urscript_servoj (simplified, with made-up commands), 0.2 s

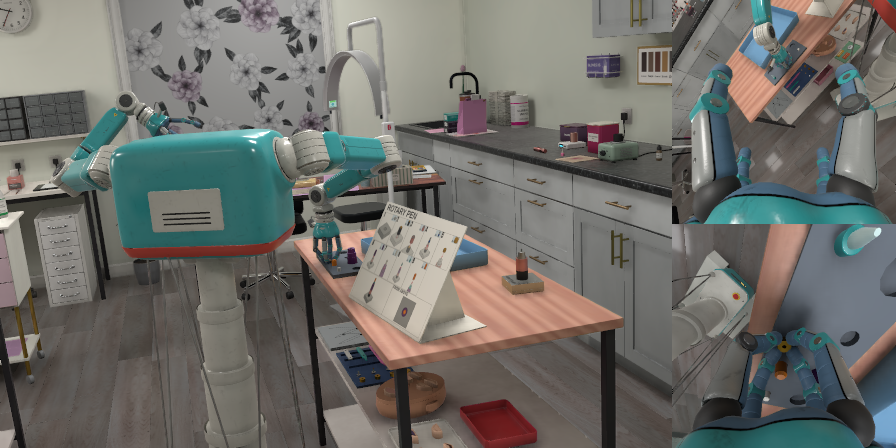R joints 72 45 -93 94 -100 64 -25, 448 -197 25, 0 1 -100, 2 -100 -1, 12, tips 0 -12 123, 12 0 123, 0 13 123, -13 0 123. L joints 50 63 -5 113 -62 89 -101, 389 222 433, 9 -76 -64, -96 -23 14, 126, tips 0 73 123, 73 0 123, 0 -73 123, -73 0 123. Torso joints 534. Base. Camera -1762 -783 658, 95 24 -22, 22 -97 -9
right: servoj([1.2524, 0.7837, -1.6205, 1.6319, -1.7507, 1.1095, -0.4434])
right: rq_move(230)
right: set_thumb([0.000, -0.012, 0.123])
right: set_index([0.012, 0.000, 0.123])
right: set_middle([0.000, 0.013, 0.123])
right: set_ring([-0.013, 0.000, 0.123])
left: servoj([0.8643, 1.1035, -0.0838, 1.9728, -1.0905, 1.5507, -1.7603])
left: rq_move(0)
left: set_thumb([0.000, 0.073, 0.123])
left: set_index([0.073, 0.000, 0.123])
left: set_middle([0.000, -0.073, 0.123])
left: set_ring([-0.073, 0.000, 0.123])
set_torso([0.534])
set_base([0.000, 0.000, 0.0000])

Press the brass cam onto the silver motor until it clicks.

right: servoj([1.2507, 0.7807, -1.6206, 1.6293, -1.7507, 1.1078, -0.4434])
right: rq_move(255)
right: set_thumb([0.000, 0.007, 0.109])
right: set_index([-0.016, 0.000, 0.102])
right: set_middle([0.000, -0.015, 0.102])
right: set_ring([0.015, 0.000, 0.102])
set_base([0.000, 0.000, -0.0001])
